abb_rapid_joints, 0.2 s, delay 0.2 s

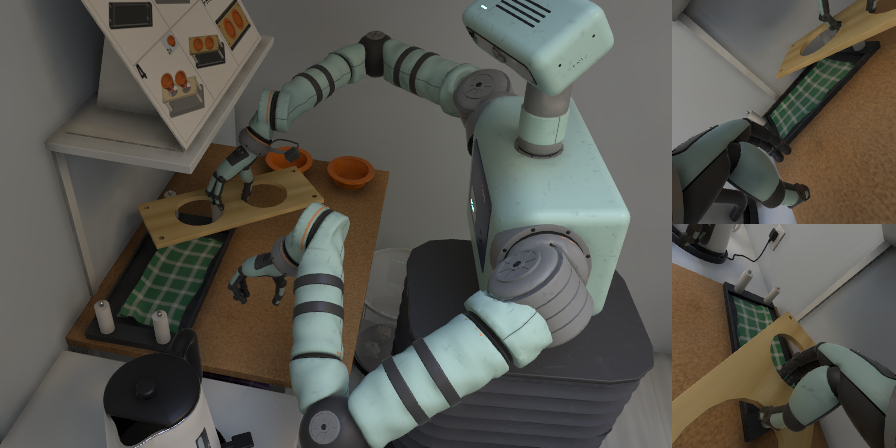R joints 69 68 -64 109 81 -58 45, 536 -180 927, 2 1 -100, 84 54 2, 36, tips 13 15 104, 18 63 105, 3 63 106. L joints 56 37 -50 126 75 -125 113, 443 66 923, 0 0 -100, -99 12 0, 40, tips 12 -13 105, 18 -66 106, 3 -66 106. Torso joints 236. Base. Camera 331 772 1692, 0 -77 -64, -100 -6 7
T_ROB_R: MoveAbsJ [68.8,67.7,-64.2,108.7,81.0,-58.1,45.5], vmax, fine, tool0;
T_ROB_R: g_MoveTo 35.9;
T_ROB_R: Set_thumb [12.9,14.8,104.5];
T_ROB_R: Set_index [18.1,63.2,105.3];
T_ROB_R: Set_middle [3.3,63.4,105.7];
T_ROB_L: MoveAbsJ [56.2,37.2,-49.9,125.8,74.5,-125.3,113.4], vmax, fine, tool0;
T_ROB_L: g_MoveTo 40.3;
T_ROB_L: Set_thumb [12.5,-13.0,104.7];
T_ROB_L: Set_index [18.0,-65.5,105.8];
T_ROB_L: Set_middle [3.0,-66.1,105.7];
Set_torso [236.2];
Set_base [0.0,0.0,0.0];

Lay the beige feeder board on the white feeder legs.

T_ROB_R: MoveAbsJ [72.0,58.2,-63.8,95.5,96.5,-56.3,16.3], vmax, fine, tool0;
T_ROB_R: g_MoveTo 20.9;
T_ROB_R: Set_thumb [12.9,33.8,100.5];
T_ROB_R: Set_index [17.7,52.1,103.2];
T_ROB_R: Set_middle [3.5,56.5,104.1];
T_ROB_L: MoveAbsJ [56.2,37.2,-49.9,125.9,74.5,-125.3,113.4], vmax, fine, tool0;
T_ROB_L: g_MoveTo 40.6;
T_ROB_L: Set_thumb [12.6,-12.3,104.7];
T_ROB_L: Set_index [18.0,-65.6,105.8];
T_ROB_L: Set_middle [3.1,-66.3,105.6];
Set_base [0.1,0.1,0.0];
